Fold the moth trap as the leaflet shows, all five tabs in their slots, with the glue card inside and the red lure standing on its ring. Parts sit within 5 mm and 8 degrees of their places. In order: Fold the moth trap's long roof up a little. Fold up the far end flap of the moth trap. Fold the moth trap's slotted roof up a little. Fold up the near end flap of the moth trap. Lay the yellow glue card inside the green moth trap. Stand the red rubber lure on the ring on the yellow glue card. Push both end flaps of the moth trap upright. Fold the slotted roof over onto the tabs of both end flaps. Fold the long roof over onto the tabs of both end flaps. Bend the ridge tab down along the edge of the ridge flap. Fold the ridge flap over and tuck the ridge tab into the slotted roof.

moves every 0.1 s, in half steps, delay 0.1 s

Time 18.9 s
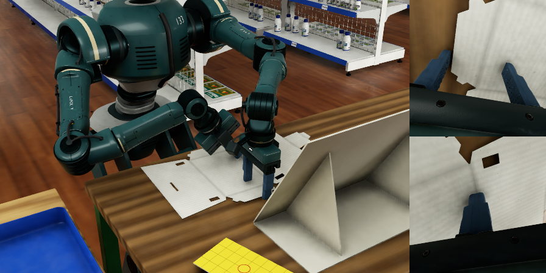C527 R522668552553580527571441538000e424643513 L531669511498600503454497589074e545609583

L500508507
L499506509
L498502506
L499496504
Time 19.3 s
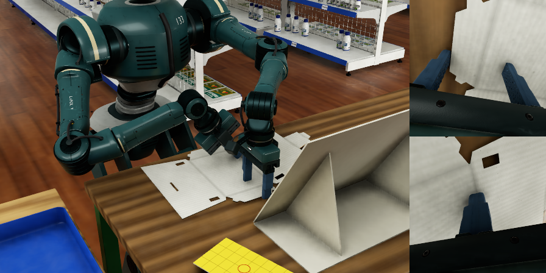C527 R522668552553580527571441538000e424643513 L531669511499600502454498589075e546609584

L499490504
L499490504
L499494504
hold
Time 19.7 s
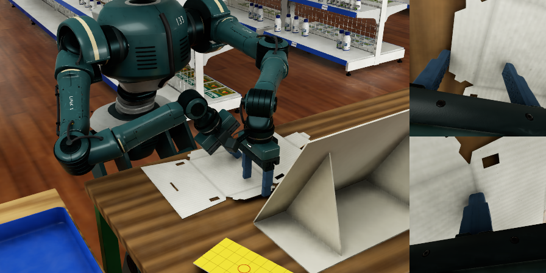C527 R522668552553580527571441538000e424643513 L531667512499600502454497589075e546608584

hold
hold
L499498504508500503500
L498492506511500505500
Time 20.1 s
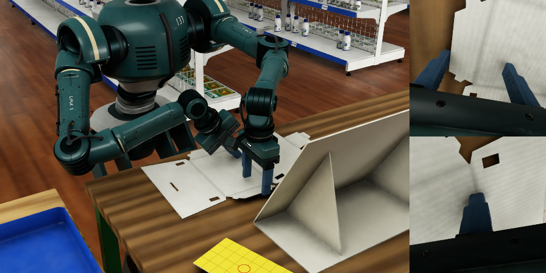C527 R522668552553580527571441538000e424643513 L531666512498600503454497589075e546608583

L497488508513500506500
L495488511514500507500
L495488514516500509500
L492488519518500510500
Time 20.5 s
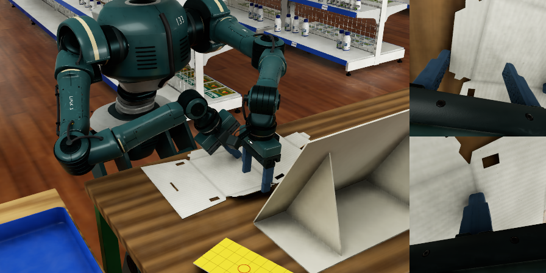C527 R522668552553580527571441538000e424643513 L530663512494599511454488588076e542606581

L489490524522500510500
L487492525522502510500
L489492524519502511500
L489492524518500510500
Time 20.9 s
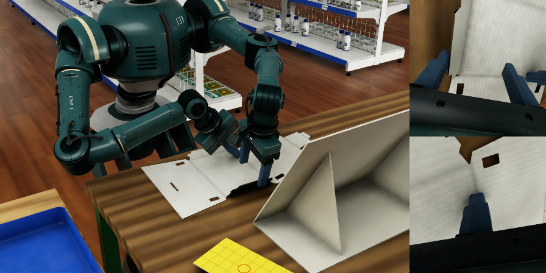C527 R522668552553580527571441538000e424643513 L528660517488596524456473586075e537606579

L489498524514500507500
L490502522513500506500
L491508520511500505500
L493510517508500503500
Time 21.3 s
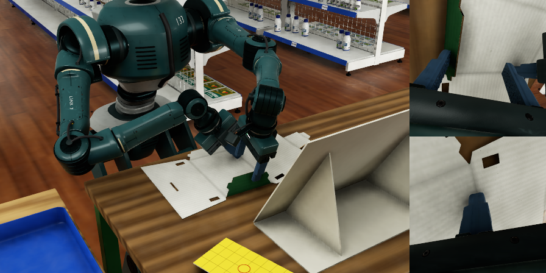C527 R522668552553580527571441538000e424643513 L525659522482593533457462582074e537607579

L495510511505500503500
L499508504
L504500498497500498500
L506490492491500496500
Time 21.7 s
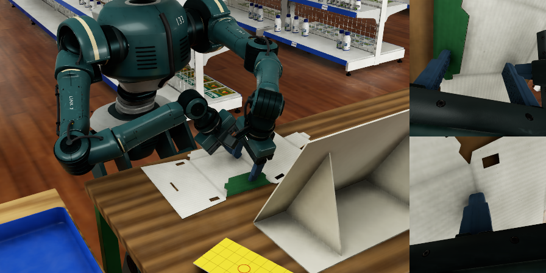C527 R522668552553580527571441538000e424643513 L524661524481592535458460581074e539608580

L509482487487500494500
R500528500 L509480484486500493460
R497520498 L509478484483506496460
R495506497 L507480483480512501460
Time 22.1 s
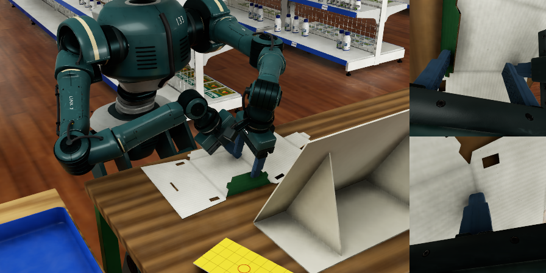C527 R522668552553580527571441538000e424643513 L526656522486596526457471585067e544605582

R492484497 L503486485479528510460
R486460495498500506500 L499492487479542520460
R462454488494500513500 L497494491479550524460
R433464481489500524500 L495494489479550524464
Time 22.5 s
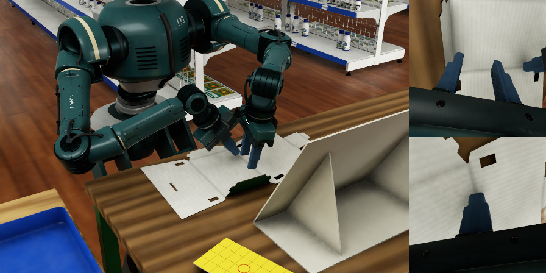C527 R519662551550583526574444538000e425638510 L526654519481597514482482597031e549605585

R413474475487500530500 L494496491479550524500
R406482467486500531540 L491498492479550524500
R406490457485500529540 L488500492477550523500
R408496447487500525540 L486502493477550523500
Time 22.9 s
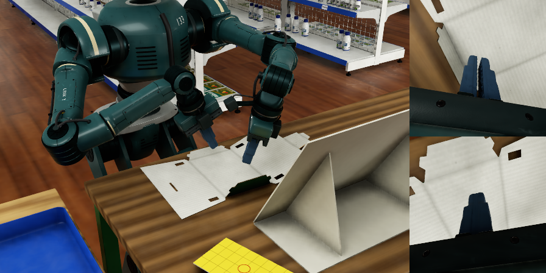C527 R501657545531594516583465543005e417629505 L524652516468595508522499598000e551607587

R410502436490500522540 L474506492476546527500
R416508428491500520540 L464510490474542531500
R431512424491500520532 L455516491472540534500
R449516422492500519500 L450518495472540534500
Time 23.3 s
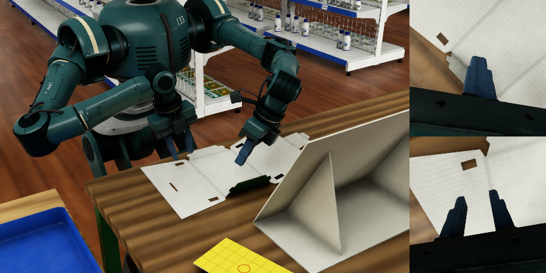C527 R482658530516598509588482545041e402623505 L518654515451587503551525582000e550614587

R475522423494500513500 L453522497475538534500
R495524422494500508500 L459526496478534529500
R511528420495500507500 L472536498486520517500
R518526425495500507500 L488542499
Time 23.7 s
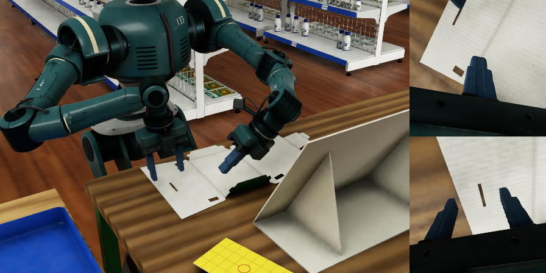C527 R478662513507600504589492545060e401622505 L508659514434575505562551560000e546621586

R512516455 L497530501
R503506485
hold
hold
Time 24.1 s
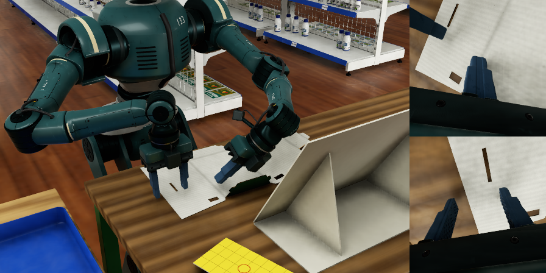C527 R479665504504600503589495546060e403623504 L508664514433574504561552559000e546623586

hold
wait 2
L497500501
hold
L500500500
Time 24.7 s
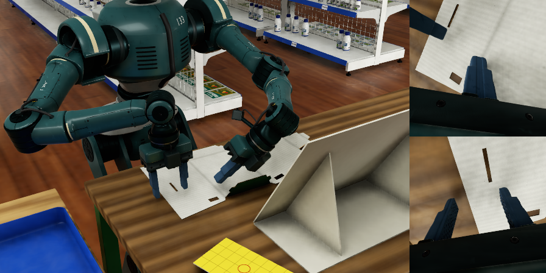C527 R479665505505600503589495546060e402623504 L507664514433574504561552559000e546623587

hold
hold
L499508502
L499520502
L501528503
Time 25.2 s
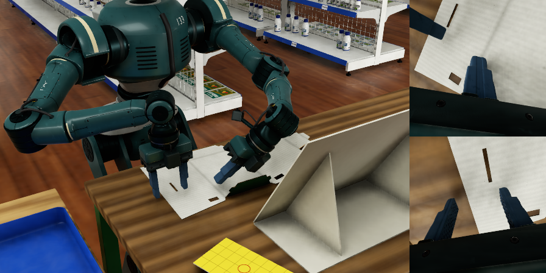C527 R479665505505600503589495545060e402623504 L507666514433574504561552559000e546624587

L501528503
L501528503
R501502498 L501528503
L501530503
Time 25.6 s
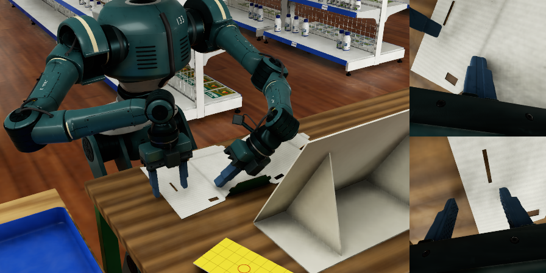C527 R479665505505600502589495545060e403623504 L507667514432573503561554558000e545625587

hold
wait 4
R506508499
R510516500
R512520501500498500500
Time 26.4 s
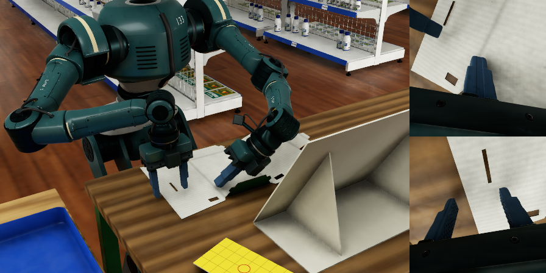C527 R480666505505600502589495546060e403623505 L507667514432573503561554558000e545625587

R512518501
R506512499
R502506497
hold
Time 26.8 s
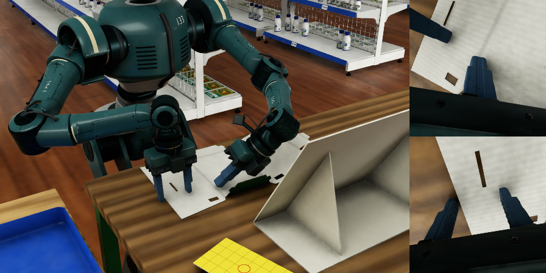C527 R482669506505600502588495546060e405624505 L507667514432573503561554558000e545625587

hold
R506504499
R509504501
R512504503
R512504503
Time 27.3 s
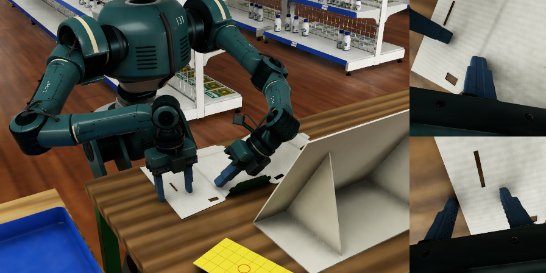C527 R482669506504600502589495546060e406625505 L507667514432573503561554558000e545625587

R511494502502500497500
R506486502503500495500
R499492497503498495500
R492506494
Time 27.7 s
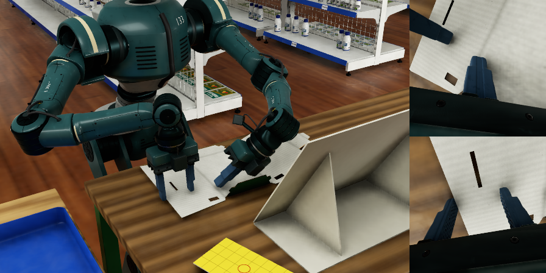C527 R483667506505600503589494546060e405624504 L507667514432573503561554559000e545625587

R493512493502500497500
R498512496
R504508501
R509506501
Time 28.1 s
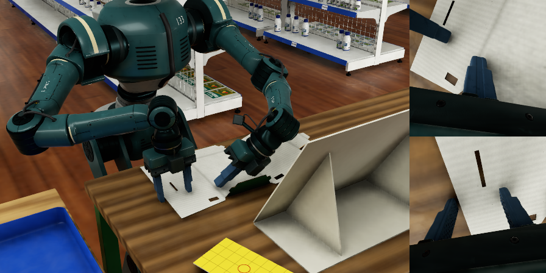C527 R482669505507600504588492546060e404624505 L507667514432573503561554558000e545625587

R511506502
R512504503
R509496504502500497500
R506486502505500493500
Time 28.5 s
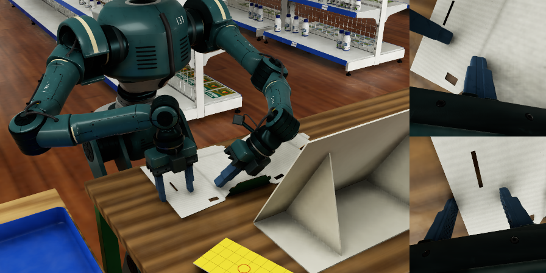C527 R483669506506600503588493546061e405625505 L507667514432573503561554558000e545625587

R506478502508500488500
R506476502509500484500
R508476503511498481500
R509472504511498481500
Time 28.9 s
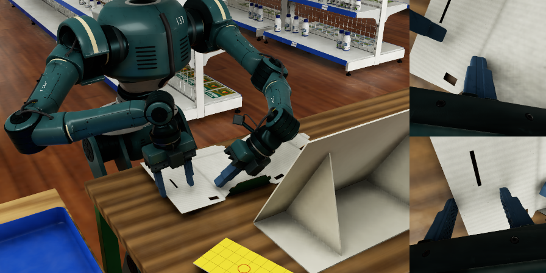C527 R483664506515599508587483545061e400623505 L507667514432573503561554558000e545625587

R513466506507500486500
R517462507
R524462511500498500500
R528464512498498506500
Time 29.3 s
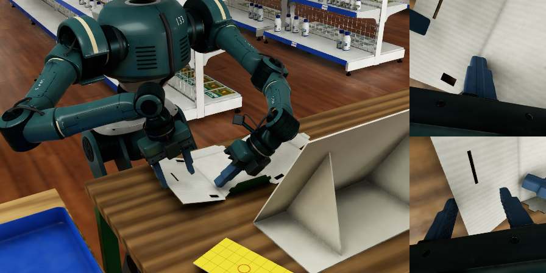C527 R485656507522597511586475545061e401621504 L507667514432573503561554558000e545625587

R531466514498500506500
R530468513
R519480508500500500500
hold
